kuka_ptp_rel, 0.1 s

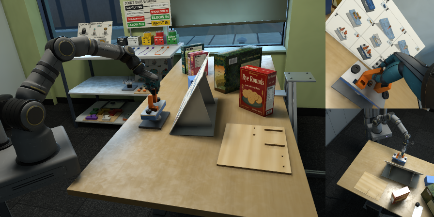R joints -34 44 -17 70 -28 56 83, 604 135 145, 2 0 -100, 69 -72 1, 5, tips 14 28 104, 14 52 106, 5 38 53. Torso joints 469. Base. Camera 109 -929 586, 41 81 -41, 87 -48 -9

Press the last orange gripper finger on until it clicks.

GRIP(0.0)
